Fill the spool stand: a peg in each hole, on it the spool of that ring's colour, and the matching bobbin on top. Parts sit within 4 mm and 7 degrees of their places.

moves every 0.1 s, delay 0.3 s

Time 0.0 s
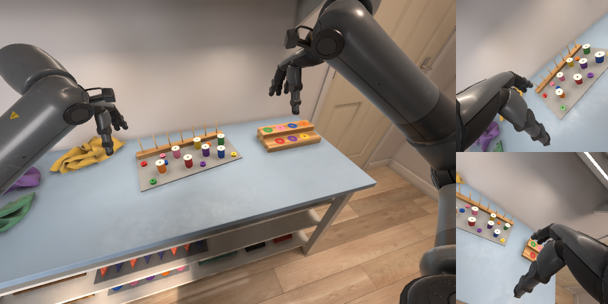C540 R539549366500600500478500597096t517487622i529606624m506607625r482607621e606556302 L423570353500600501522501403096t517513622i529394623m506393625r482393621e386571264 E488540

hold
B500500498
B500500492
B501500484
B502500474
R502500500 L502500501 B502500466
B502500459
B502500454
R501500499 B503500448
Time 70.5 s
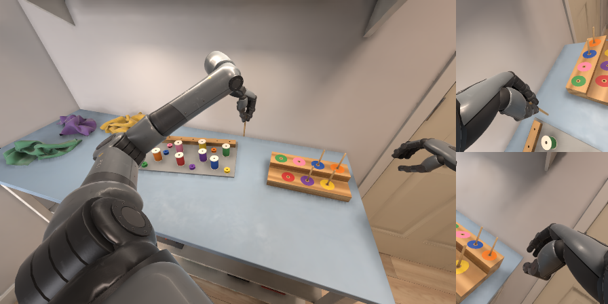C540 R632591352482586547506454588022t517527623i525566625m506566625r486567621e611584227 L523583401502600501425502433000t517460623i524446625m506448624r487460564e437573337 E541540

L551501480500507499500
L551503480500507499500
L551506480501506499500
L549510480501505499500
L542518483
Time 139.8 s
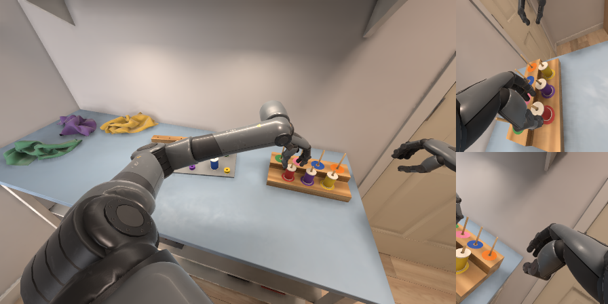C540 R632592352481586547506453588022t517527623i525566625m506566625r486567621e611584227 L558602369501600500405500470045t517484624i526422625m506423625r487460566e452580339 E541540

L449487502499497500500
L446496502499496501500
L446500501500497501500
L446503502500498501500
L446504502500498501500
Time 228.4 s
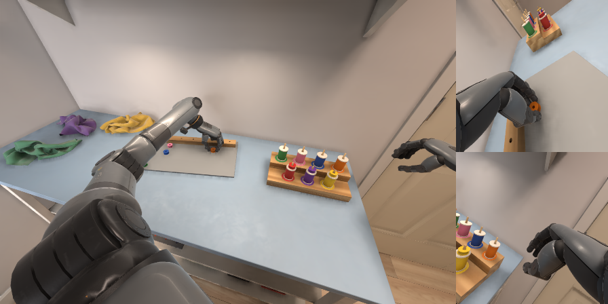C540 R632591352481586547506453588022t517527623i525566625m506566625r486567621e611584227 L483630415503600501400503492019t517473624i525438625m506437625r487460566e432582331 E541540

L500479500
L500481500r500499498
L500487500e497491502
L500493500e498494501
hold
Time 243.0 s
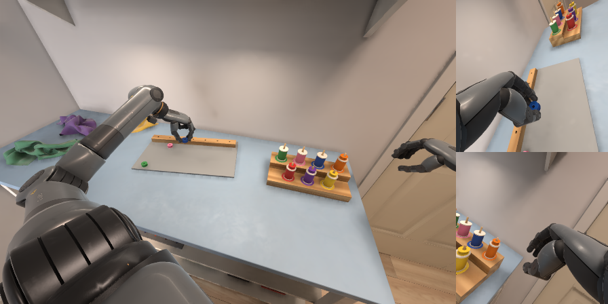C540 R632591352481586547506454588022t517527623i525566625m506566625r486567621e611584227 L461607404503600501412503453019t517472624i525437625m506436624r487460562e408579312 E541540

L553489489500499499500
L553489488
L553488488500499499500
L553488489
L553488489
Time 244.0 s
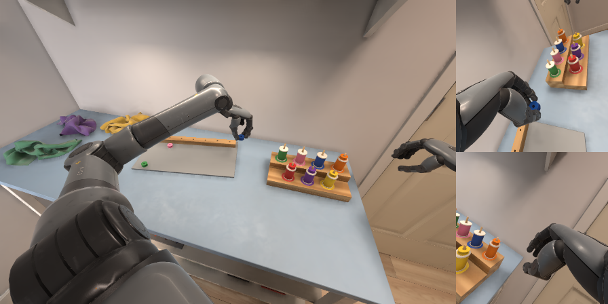C540 R632591352482586547506454588022t517527623i525566625m506566625r486567621e611584227 L519595392504600501414504450019t517472624i525437625m506436624r487460562e426574331 E541540

L553489489
L553488489500499499500
L553488489
L553489489500499499500
L553491489
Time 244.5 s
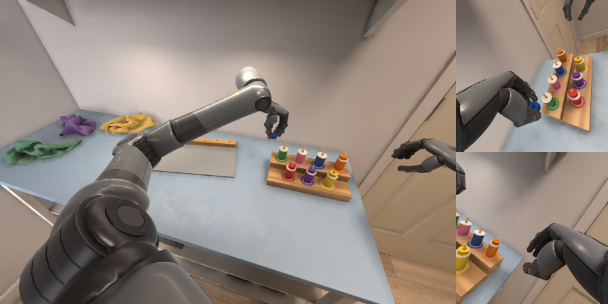C540 R632591352482586547506454588022t517527623i525566625m506566625r486567621e611584227 L549588387505600500415504448019t517472624i525437625m506436624r487460562e449575340 E541540

L553495489500499499500
L552499489500498499500
L546509490
L537517492
L522520495
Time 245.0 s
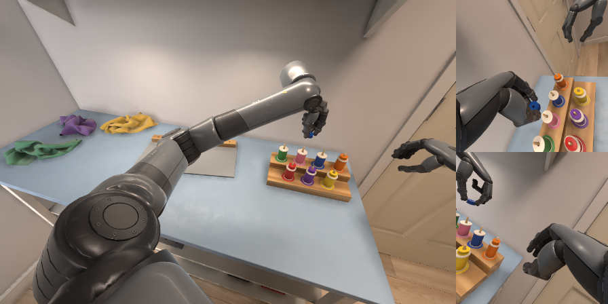C540 R632591352482586547506454588022t517527623i525566625m506566625r486567621e611584227 L578585381506600499416504446019t517472624i525437625m506436624r487460562e475573343 E541540

L507518498
L500512501
L499505500
hold
L500500500
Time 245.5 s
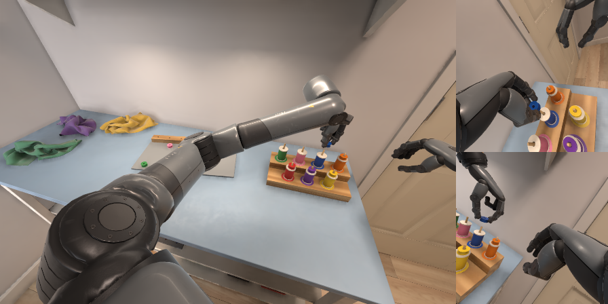C540 R632591352481586547506454588022t517527623i525566625m506566625r486567621e611584227 L589593379506600499416505446019t517472624i525437625m506436624r487460562e483575340 E541540

hold
L499500500
L499501500
L500505500
L501509501500500499500
L501511501
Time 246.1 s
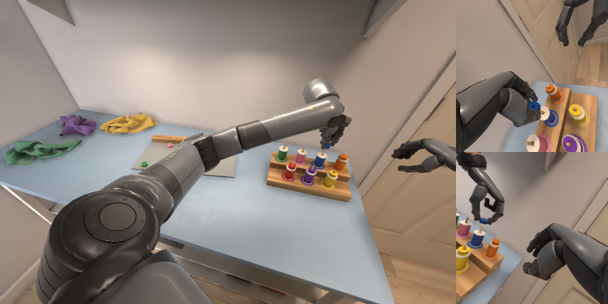C540 R632591352481586547506453588022t517527623i525566625m506566625r486567621e611584227 L589594379506600499416505446019t517472624i525437625m506436624r487460562e483576340 E541540

L499510501
L499510500
L500511499
L500512499
L500511500
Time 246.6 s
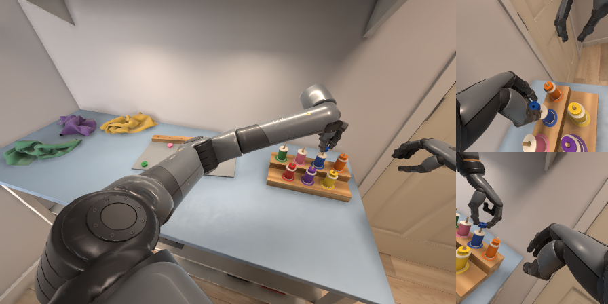C540 R632591352481586547506454588022t517527623i525566625m506566625r486567621e611584227 L589599379507600499416505446019t517472624i525437625m506436624r487460562e482578340 E541540

L500507501
L500503500t501496499m500501500r500499499
L500501500t500499500i500501500m500501500r500500499
Lt500501500i500499500m500499500r500501500
Lt500501500i500499500r500501501
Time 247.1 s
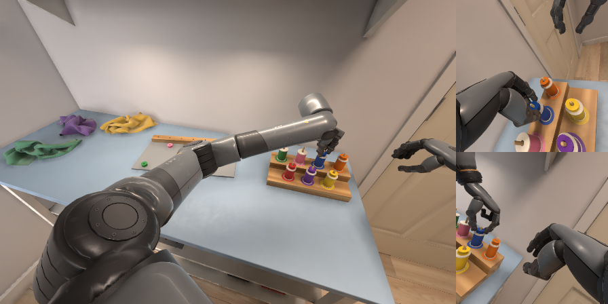C540 R632591352481586547506454588022t517527623i525566625m506566625r486567621e611584227 L589604379507600499416506446019t517472624i525437625m506436624r487459562e481580339 E541540

Lt500502500i500498500m500498500
Lt500503500i500497500m500497500
Lt500505500i501493500m500494500
Lt500505500i501492500m500494500r500500502
Li500495499r500500503
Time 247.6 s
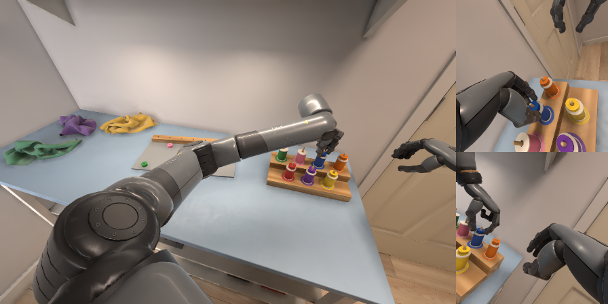C540 R632591352481586547506454588022t517527623i525566625m506566625r486567621e611584227 L589604379507600499416505446024t517475624i525434626m506434625r487460562e482580339 E541540

Lr500500503
Lm500499500r500500502
Lr500500502
hold
Lt500499500
hold
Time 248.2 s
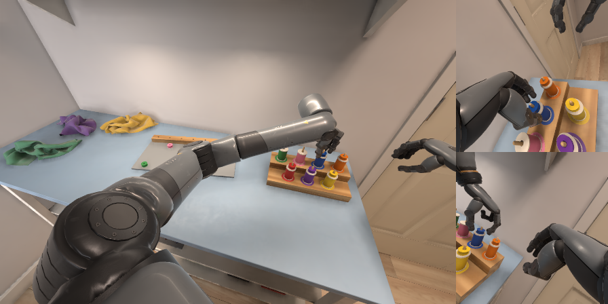C540 R632591352481586547506453588022t517527623i525566625m506566625r486567621e611584227 L589604379507600499416506446035t516479624i526427625m506428625r487460567e482580339 E541540

hold
L500492500
L498483500
L490475502e492488506
L480473505
L470481508499496500500
L466494510499491500500
L468500510499486501500
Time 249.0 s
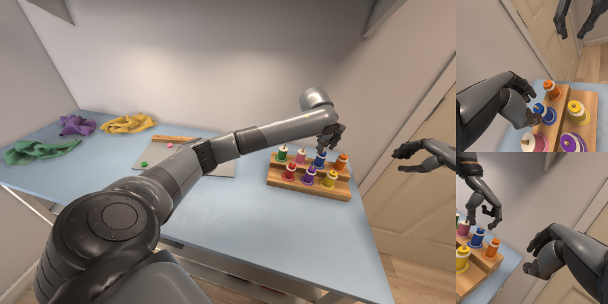C540 R632592352481586547506453588022t517527623i525566625m506566625r486567621e611584227 L586596380507600500416506446035t517479624i526427625m506428625r487460567e478576341 E541540

L471502508499483501500
L470503508499481501500
L465504509500481501500
L459506511500481501500
L455507513499481501500
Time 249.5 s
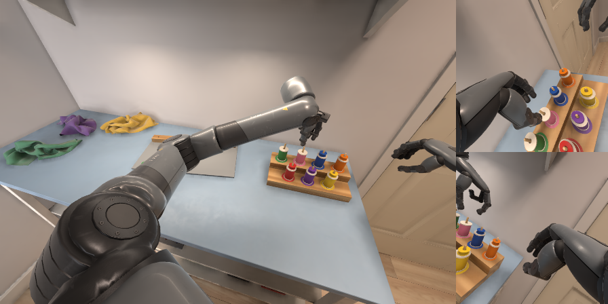C540 R632592352481586547506453588022t517527623i525566625m506566625r486567621e611584227 L567594385507600500433504426035t517479624i526427625m506428625r487460567e465578341 E541540

L453507513499481501500
L453507513499481501500e468498495
L452507513499482501500e469497494
L452507513499482501500
L452508514499481501500
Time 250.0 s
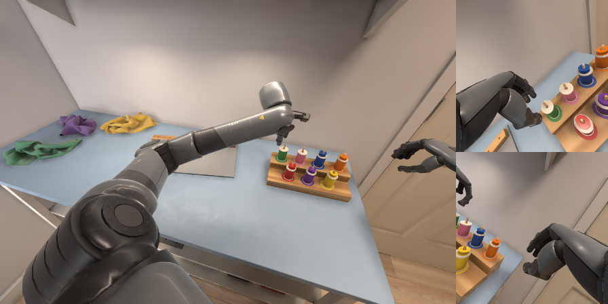C540 R632591352481586547506453588022t517527623i525566625m506566625r486567621e611584227 L545597391506600501461503408035t517479624i526427625m506428625r487460567e449580339 E541540

L453507514500481501500
L453507513500481501500
L453507513499481501500
L452507513499481501500
L452508513499481501500e481494491
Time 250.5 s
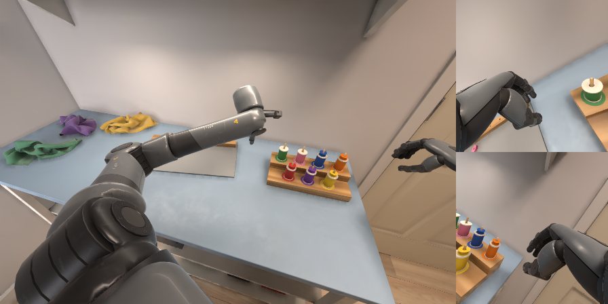C540 R632591352481586547506453588022t517527623i525566625m506566625r486567621e611584227 L519600398505600502495502400035t517479624i526427625m506428625r487460567e435579334 E541540

L453508514500481501500
L453507514500481502500
L452507513499482502500
L453507513499482501500
L453507513499481501500
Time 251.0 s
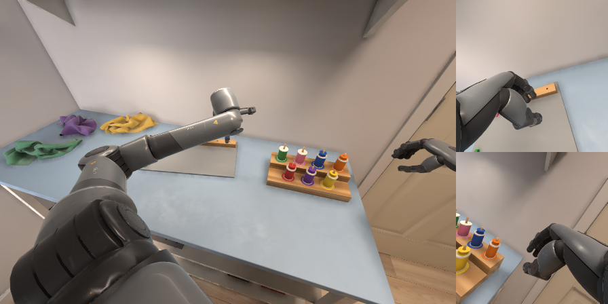C540 R632591352481586547506453588022t517527623i525566625m506566625r486567621e611584227 L493605405504600502531501405035t517479624i526427625m506428625r487460567e425578328 E541540

L453507513500481501500e491496495
L454507513500481501500
L456507513500481501500
L461506511499481501500
L467506509499481501500
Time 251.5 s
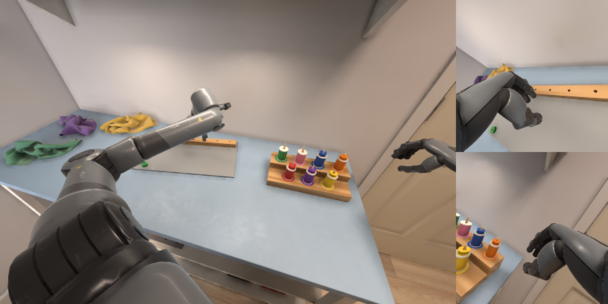C540 R632591352481586547506453588022t517527623i525566625m506566625r486567621e611584227 L464609413502600501565500424035t517479624i526427625m506428625r487460567e420576325 E541540

L473505508500481501500
L476505507500482501500
L475505508500485501500
L470508508500487501500
L465512509e497496500
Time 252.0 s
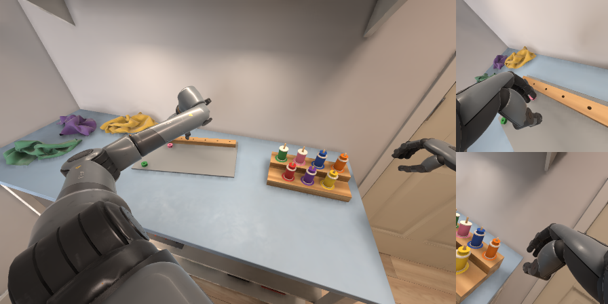C540 R632591352481586547506453588022t517527623i525566625m506566625r486567621e611584227 L447612418501600500587499451035t517479624i526427625m506428625r487460567e422578327 E541540

L464516510500498500500
L474516507
L489514503
L498509501
L500505500
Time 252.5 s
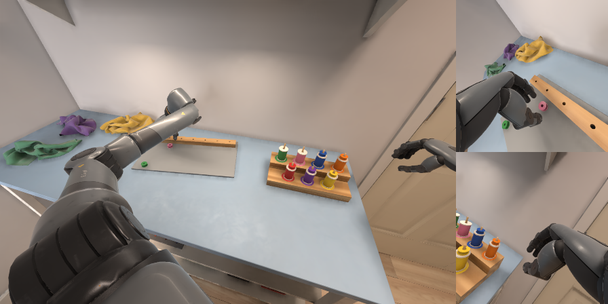C540 R632591352481586547506453588022t517527623i525566625m506566625r486567621e611584227 L431619422501600500593499462035t517479624i526427625m506428625r487460567e422577326 E541540

hold
hold
hold
hold
L503507499501500502500t500497499m500501500
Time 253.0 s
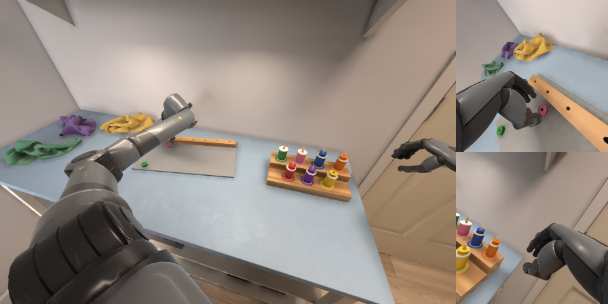C540 R632591352481586547506453588022t517527623i525566625m506566625r486567621e611584227 L429622422500600500592500462035t517479624i526427625m506428625r487460567e422578326 E541540

L505515498502500503500t501494499i500502500m500502500r500500498
L504518498t500499500r500499500
L502517500501500501500t500498500i500501500
L501510500t500502500i500502500r500500501
Lt500501500i500501500
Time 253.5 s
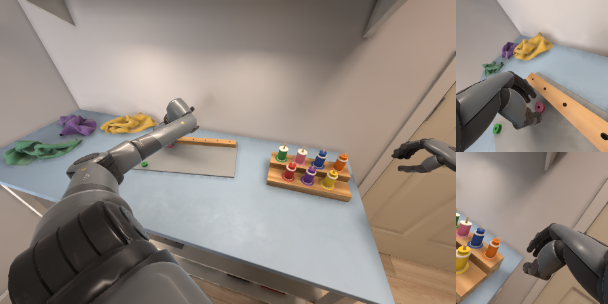C540 R632591352481586547506454588022t517527623i525566625m506566625r486567621e611584227 L430627422498600502592503462029t517475623i526429625m506429625r487460566e422581325 E541540

L500500499
Lt500498500i500502500m500503500
L500500500t500496500i500504500m500505500
Lt500496500i500504500m500505500
Lt500496500i500505500m500505500
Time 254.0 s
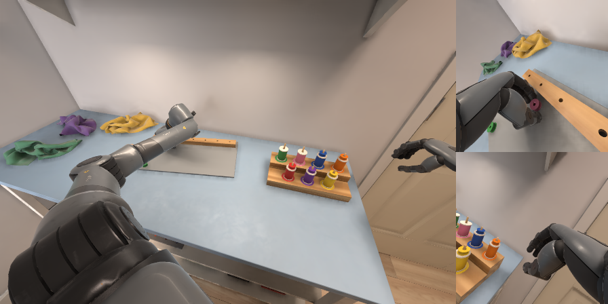C540 R632591352481586547506453588022t517527623i525566625m506566625r486567621e611584227 L431630422497600503592504462029t517476623i526430625m506430625r487460567e423582325 E541540

Lt500496500i500505500m500505500
Lt500501500i500499500m500505500
Li500499500m500505500
Lt500499500i500502500m500501500
Lt500494499i500504499m500501499r500500499
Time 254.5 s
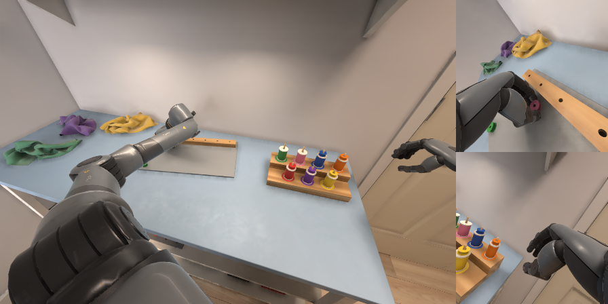C540 R632591352481586547506453588022t517527623i525566625m506566625r486567621e611584227 L431630422497600502592504462020t517472624i525434625m506438625r487460567e423582325 E541540

Lr500500497
L500499500
L500495500t501495499r500500497
L500490500r500500497
L500484500r500499498
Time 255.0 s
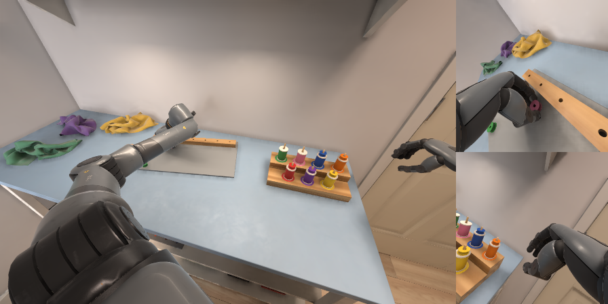C540 R632591352481586547506453588022t517527623i525566625m506566625r486567621e611584227 L431630422497600502592504462019t516472624i525435624m506439625r487460564e423582325 E541540

L500480500
L500481500
L500486500
L500493500
hold
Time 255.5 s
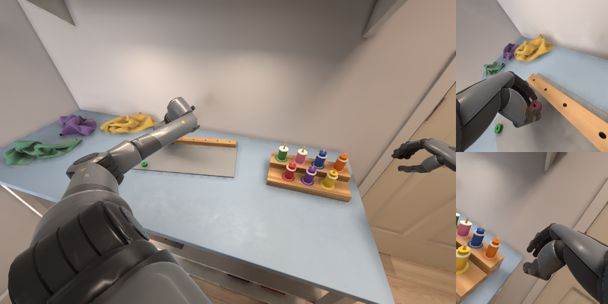C540 R632591352481586547506453588022t517527623i525566625m506566625r486567621e611584227 L431621422497600503592504462019t517472624i525435625m506439625r487459562e422579326 E541540

hold
hold
L507498499500503500500e498496500
L515496498500507500500
L525493497500511500500
L534491497500514500500
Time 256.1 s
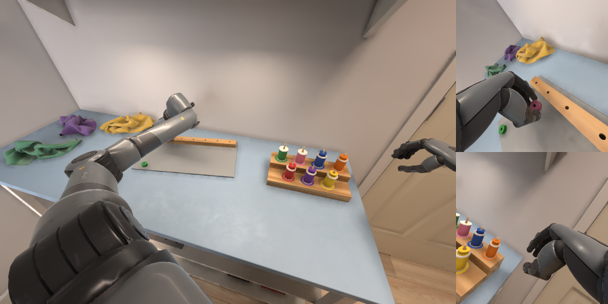C540 R632591352481586547506454588022t517527623i525566625m506566625r486567621e611584227 L431620422497600502592504461019t517472624i525435625m506439625r487459562e421578326 E541540

L540488497500517500500
L544488496500518500500
L544488495500519500500
L545488495500519499500
L544488495500519499500e505496506
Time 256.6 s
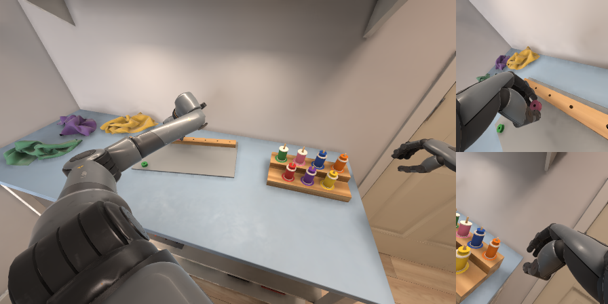C540 R632592352481586547506454588022t517527623i525566625m506566625r486567621e611584227 L448615421497600503580504440019t517472624i525435625m506439625r487459562e422578326 E541540

L544488494499519500500e505494506
L544487494500519500500
L544488493500519499500
L543489492500519499500
L543488492500519499500
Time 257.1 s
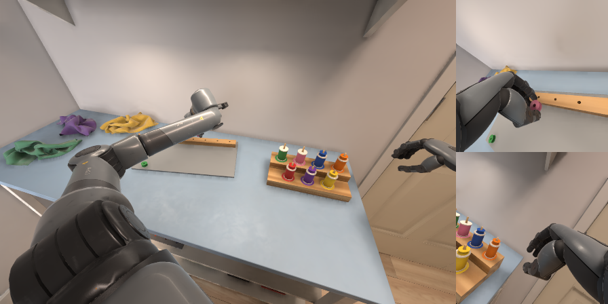C540 R632591352481586547506454588022t517527623i525566625m506566625r486567621e611584227 L472608418498600504553504415019t517472624i525435625m506439625r487459562e425576329 E541540

L543488492500519500500
L543487491500519500500
L543488490499519499500
L542488489500519499500
L542488488500519500500
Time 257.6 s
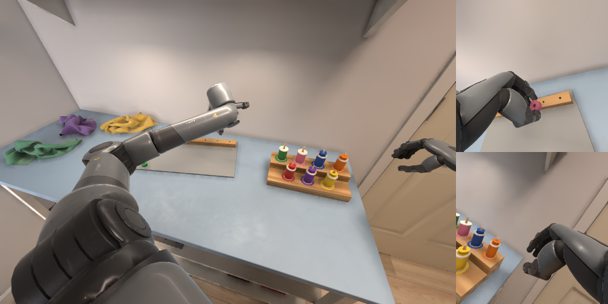C540 R632591352482586547506454588022t517527623i525566625m506566625r486567621e611584227 L496602414499600504520504402019t517472624i525435625m506439625r487459562e432576333 E541540

L542487488500519500500e516496508
L542487487500519499500
L541488485500519499500
L541488483500520500500
L540488482500519500500
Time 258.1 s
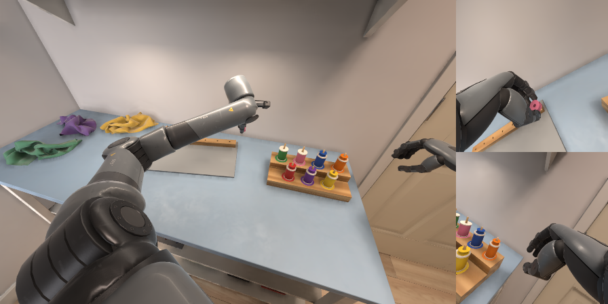C540 R632591352482586547506454588022t517527623i525566625m506566625r486567621e611584227 L520596408501600504484504401019t517472624i525435625m506439625r487459562e441575338 E541540

L539488481500519499500
L538489481499519499500
L535490482499519500500
L531492484500519500500
L527494486500519499500
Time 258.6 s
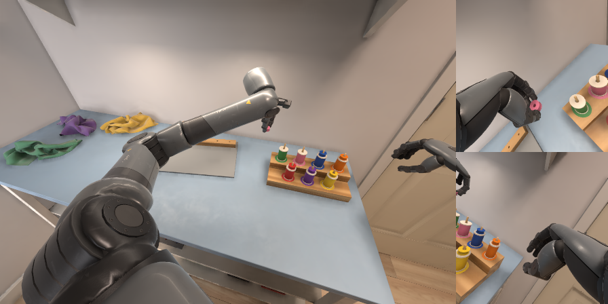C540 R632592352481586547506454588022t517527623i525566625m506566625r486567621e611584227 L542589399502600503449504414019t517472624i525435625m506439625r487459562e452575341 E541540

L524495487500519499500
L524497487500518500500
L525500486500516500500
L529508485500509499500
L531515484500503499500
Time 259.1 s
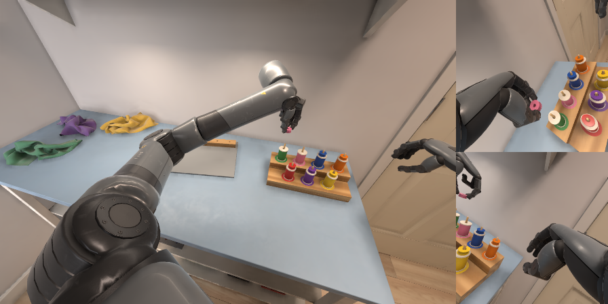C540 R632591352482586547506454588022t517527623i525566625m506566625r486567621e611584227 L558586391503600502422504437019t517472624i525435625m506439625r487459562e461574343 E541540

L521518489
L508516496
L500511499
L499505500
hold
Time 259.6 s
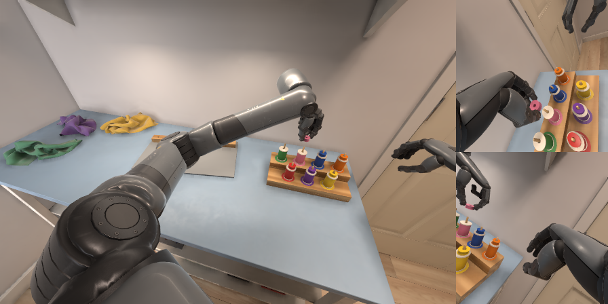C540 R632592352481586547506454588022t517527623i525566625m506566625r486567621e610584227 L571592384503600502415504447019t517472624i525435625m506439625r487459562e468577342 E541540

hold
hold
hold
L500505500499500501500
L501510501
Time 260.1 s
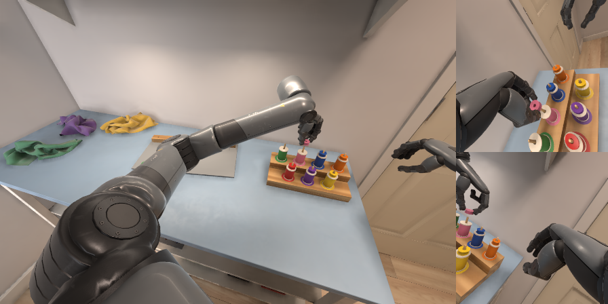C540 R632592352481586547506453588022t517527623i525566625m506566625r486567621e611584227 L571594384504600502415504447019t517472624i525435625m506439625r487459562e468578342 E541540

L501510501499500501500
L500509500
L500510499e497501500
L500511499
L499511500
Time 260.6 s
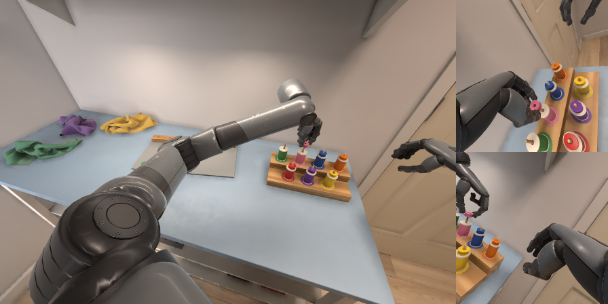C540 R632592352481586547506454588022t517527623i525566625m506566625r486567621e611584227 L571598384502600500415502447019t517472624i525435625m506439625r487459562e469579341 E541540

L500512500
L500508500
L500503500t501496499i500502500
Lt500499500i500501500m500501500
L500501500t500501500i500499500m500499500
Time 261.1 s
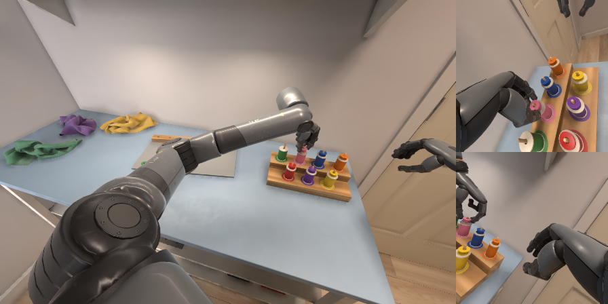C540 R632591352481586547506453588022t517527623i525566625m506566625r486567621e611584227 L572604384502600500415502447019t517472624i525435625m506439625r487459562e468580341 E541540

Lt500502500i500499500m500498500
Lt500502500i500498500m500497500
Lt500503500i500497500m500497500
Lt500505500i501494500m500493500r500500501
Lm500489500r500501503
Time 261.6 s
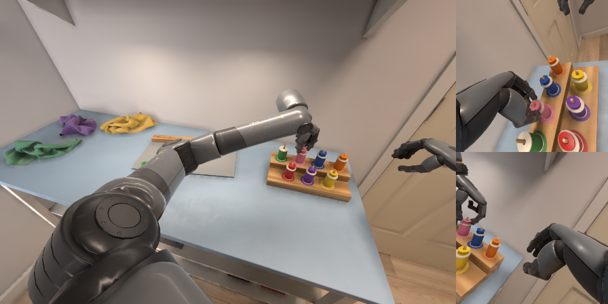C540 R632591352481586547506453588022t517527623i525566625m506566625r486567621e611584227 L572604384502600500415502447022t517474624i525434625m506438625r487459562e468580341 E541540

Li500497500m500492500r500501504
Lm500497500
Lr500500502
hold
hold
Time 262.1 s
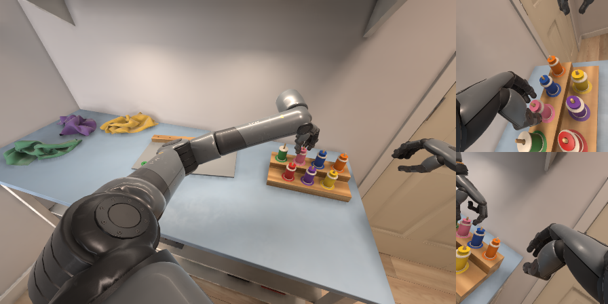C540 R632591352481586547506453588022t517527623i525566625m506566625r486567621e611584227 L572604384502600500415502447035t516479624i526428625m506427624r487460565e468580341 E541540

L500492500
L499483500
L495470500
L488463500
L472468501
L456480502
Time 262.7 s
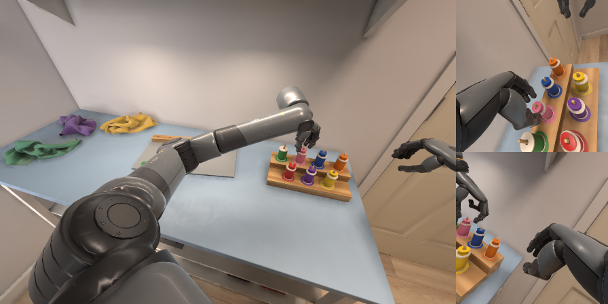C540 R632591352481586547506454588022t517527623i525566625m506566625r486567621e611584227 L571599384502600500415502447035t516479624i526428625m506428624r487460566e468578342 E541540

L447492503
L445500503
L445505502
L446508501
L445509502499500501500
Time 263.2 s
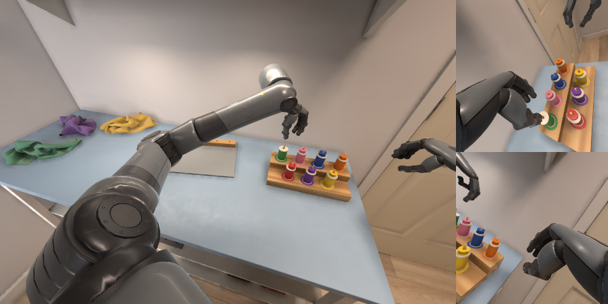C540 R632591352481586547506453588022t517527623i525566625m506566625r486567621e611584227 L548588385503600501415503447035t516479624i526428625m506428624r487460566e449575340 E541540

L445509503
L446509502
L446509502500499501500
L446508502
L447508502499500501500
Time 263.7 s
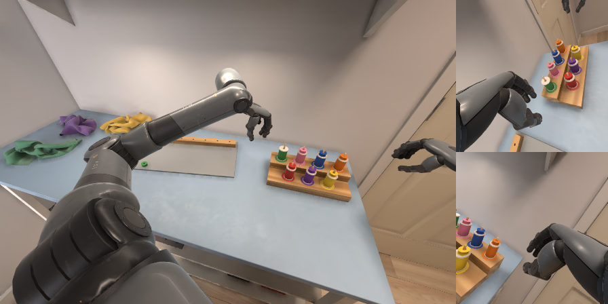C540 R632591352481586547506453588022t517527623i525566625m506566625r486567621e611584227 L522591386502600500416502447035t516479624i526428625m506428624r487460566e424573329 E541540

L446509503
L445509503
L445509503
L446508503
L446509503
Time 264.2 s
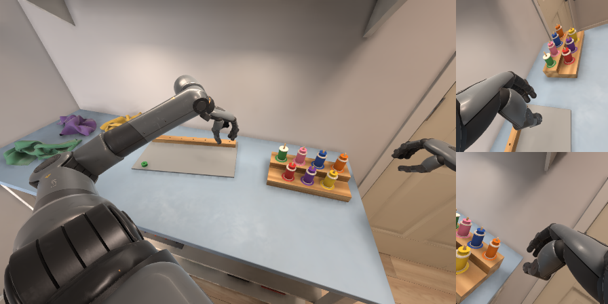C540 R632591352481586547506453588022t517527623i525566625m506566625r486567621e611584227 L490596387502600500416502446035t516479624i526428625m506428624r487460566e409577314 E541540

L446509502
L445509503500499501500
L446509503
L445509502
L446509502499500501500
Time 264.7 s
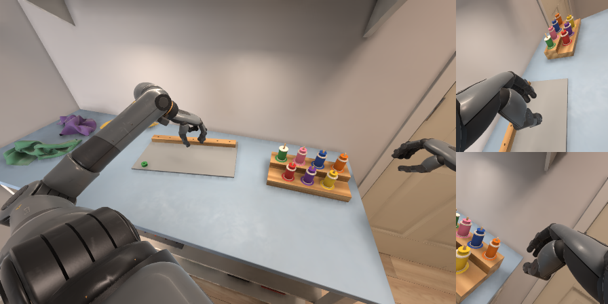C540 R632591352481586547506453588022t517527623i525566625m506566625r486567621e611584227 L463600388502600500416502446035t516479624i526428625m506428624r487460566e403583301 E541540

L447510503
L448512503
L448515502
L451519502e497497495
L459525502
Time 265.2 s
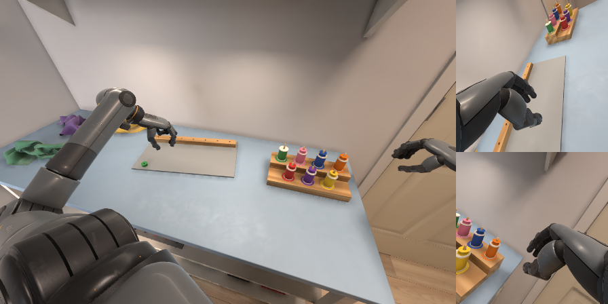C540 R632591352481586547506453588022t517527623i525566625m506566625r486567621e611584227 L434606389501600500416501446035t516479624i526428625m506428624r487460566e401585294 E541540

L469528501
L483525501
L495517501
L500510500
L500505499500499501500
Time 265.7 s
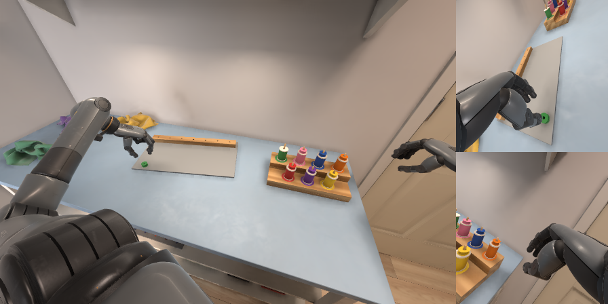C540 R632591352481586547506453588022t517527623i525566625m506566625r486567621e611584227 L412619390501600500416501446035t516479624i526428625m506428624r487460566e401586293 E541540

hold
hold
hold
L499507500501500499500
L498515500503500498500
